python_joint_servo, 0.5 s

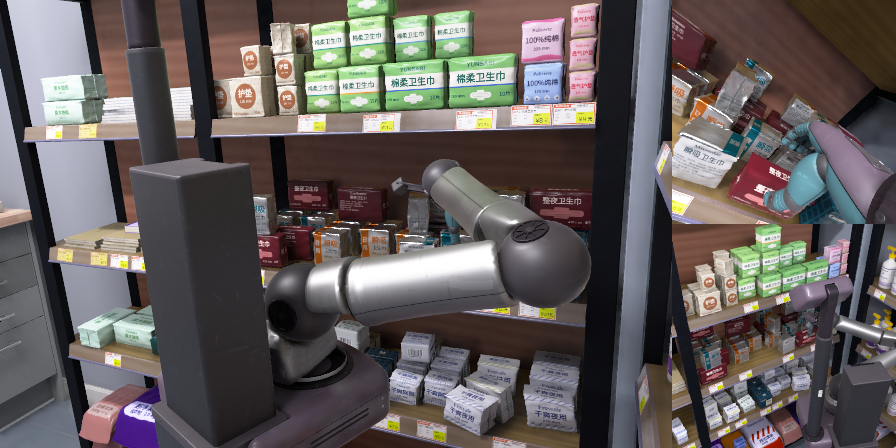R joints 72 74 109 123 -106 51 52, 527 42 1006, 33 16 -93, 89 27 36, 73, tips 15 2 124, 21 91 126, 4 91 125, -12 91 122, -27 90 109. Torso joints 607. Base. Camera -391 -607 1330, 64 73 -25, 74 -67 -7
arm.servo_j([1.258, 1.291, 1.903, 2.153, -1.844, 0.890, 0.904])
arm.gripper.move(0.073)
arm.move_thumb(0.015, 0.002, 0.124)
arm.move_index(0.021, 0.091, 0.126)
arm.move_middle(0.004, 0.091, 0.125)
arm.move_ring(-0.012, 0.091, 0.122)
arm.move_little(-0.027, 0.090, 0.109)
torso.move(0.607)
base.move(0.000, 0.000, 0.000)

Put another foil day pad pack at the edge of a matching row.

arm.servo_j([0.750, 0.958, 1.821, 2.113, -2.094, 1.478, 1.928])
arm.gripper.move(0.074)
arm.move_ring(-0.012, 0.092, 0.122)
arm.move_little(-0.027, 0.093, 0.108)
